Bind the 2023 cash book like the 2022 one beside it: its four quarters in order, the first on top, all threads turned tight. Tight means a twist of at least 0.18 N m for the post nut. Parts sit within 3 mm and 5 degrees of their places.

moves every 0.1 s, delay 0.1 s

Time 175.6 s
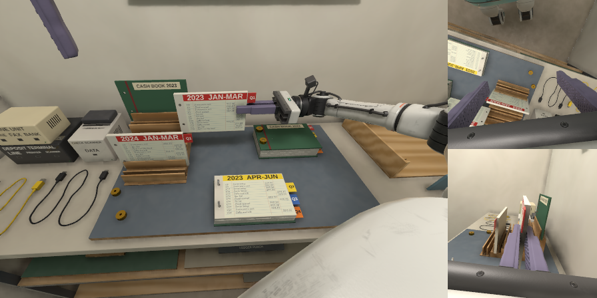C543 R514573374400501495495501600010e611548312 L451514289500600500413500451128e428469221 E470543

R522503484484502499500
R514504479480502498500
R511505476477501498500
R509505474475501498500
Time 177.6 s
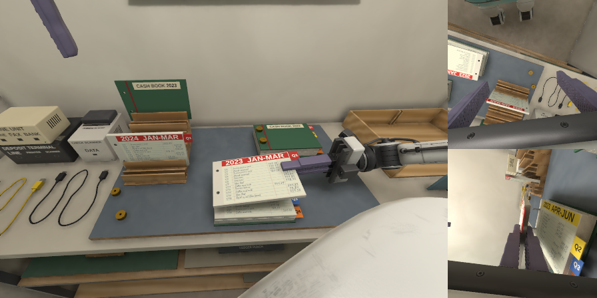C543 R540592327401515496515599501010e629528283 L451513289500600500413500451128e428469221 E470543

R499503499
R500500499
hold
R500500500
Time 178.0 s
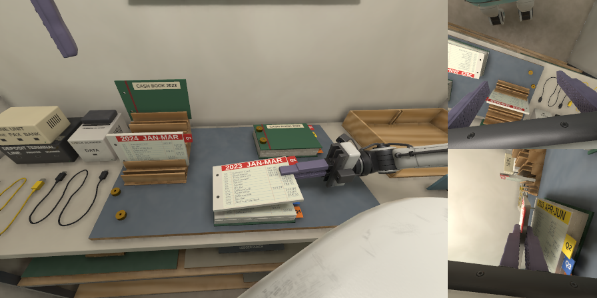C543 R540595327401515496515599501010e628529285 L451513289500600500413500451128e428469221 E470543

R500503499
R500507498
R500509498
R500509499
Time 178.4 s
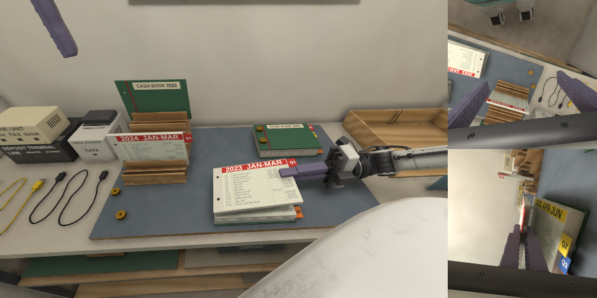C543 R540598327401515496515599501010e628530286 L451513289500600500413500451128e428469221 E470543

R500509500
R500508500
R500505500
hold
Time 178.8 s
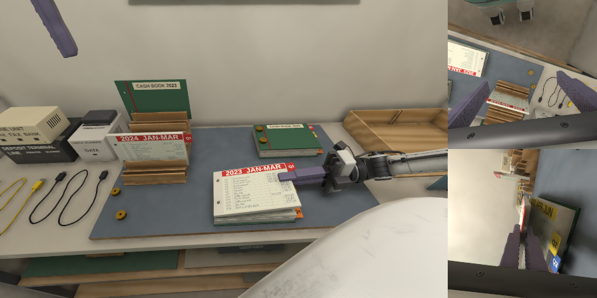C543 R540602327401515496515599501010e627532288 L451513289500600500413500451128e428469221 E470543

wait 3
R500499500500500501540
R500499500500500501540
R500499500500500501540
R500499500500500500540
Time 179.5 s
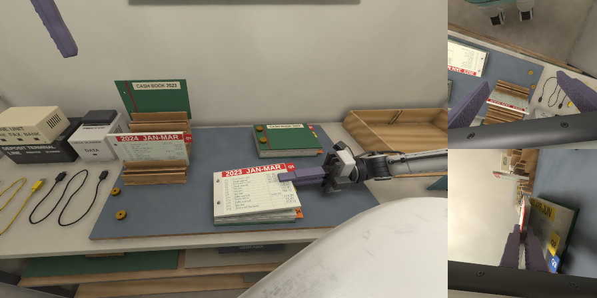C543 R540602327401515496515599501011e627532288 L451513289500600500413500451128e428469221 E470543

R500500500500500500523
hold
hold
hold
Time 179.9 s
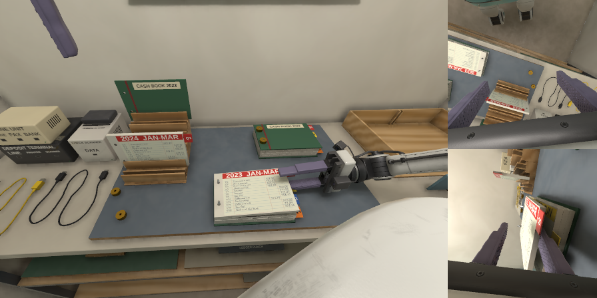C543 R540602327401515496515599501056e627532288 L451513289500600500413500451128e428469221 E470543

R501500500
R506500501
R512500501
R515500501
R515500502
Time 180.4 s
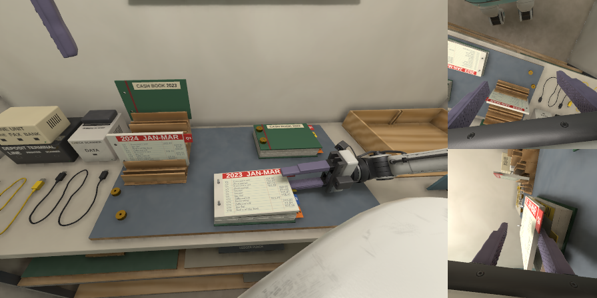C543 R543602327401515496515599501056e627532288 L451513289500600500413500451128e428469221 E470543

R514500502
R512500501
R508500500
hold
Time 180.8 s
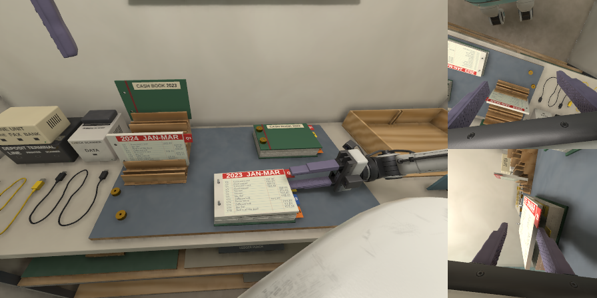C543 R549602327401515496515599501056e628531287 L451513289500600500413500451128e428469221 E470543

hold
R499500500
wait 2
R500489500
R500477500
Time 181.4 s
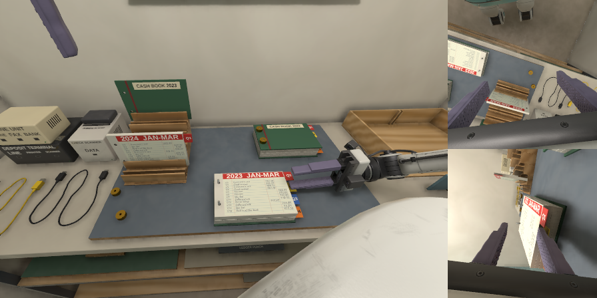C543 R549602328401515496515599501056e628531287 L451513289500600500413500451128e428469221 E470543

R499465500e505484480
R498457502501500500497e505483476
R494456509506500501500
R487461516511499502500
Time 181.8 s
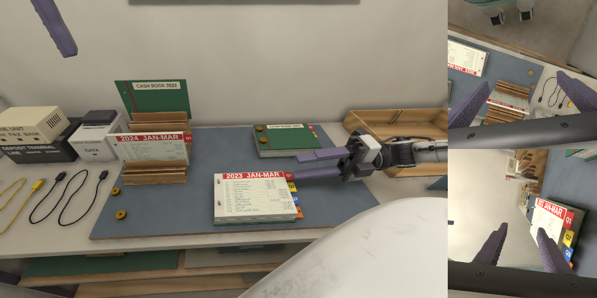C543 R549587328401516496516599501056e629524279 L451513289500600500413500451128e428469221 E470543

R479471526517498503500
R473481534522498504494
R470490538525499504500
R469495539526499504496
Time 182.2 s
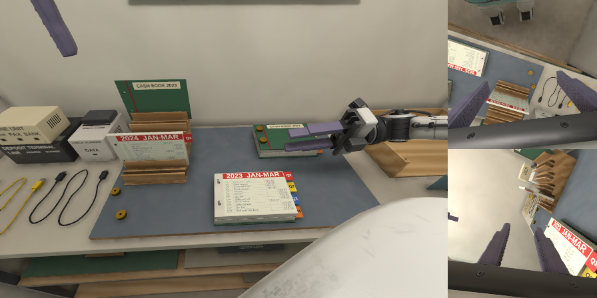C543 R540574339401513497512596526047e629526281 L451513289500600500413500451128e428469221 E470543

R469496539526499504500
R469496539526499503496
R469496539526499503500
R469496539527499504496
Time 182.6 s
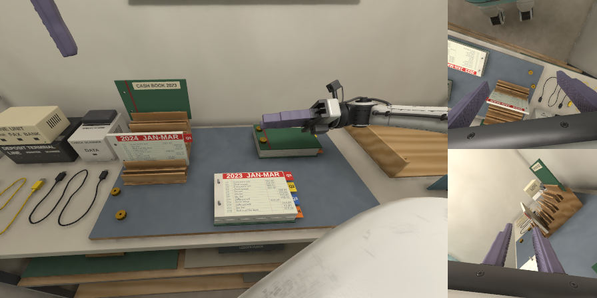C543 R526572356400509498506578562039e624537295 L451513289500600500413500451128e428469221 E470543

R469496539527499503500
R469496539526499503496
R469496538526498503500
R469496538526498503500e460516533
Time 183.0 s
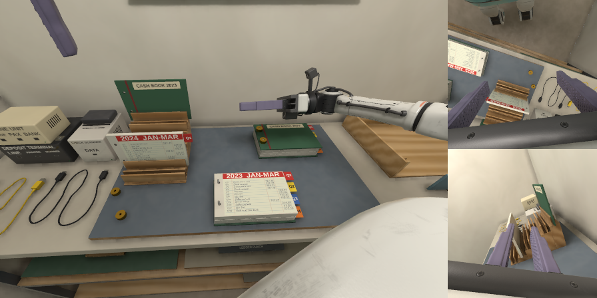C543 R513570373400504498500547588031e613548310 L451513289500600500413500451128e428469221 E470543

R466498536525499503500e457513530
R463500532522500503496e454513528
R460503524516500503500e456511521
R460506515511500501500
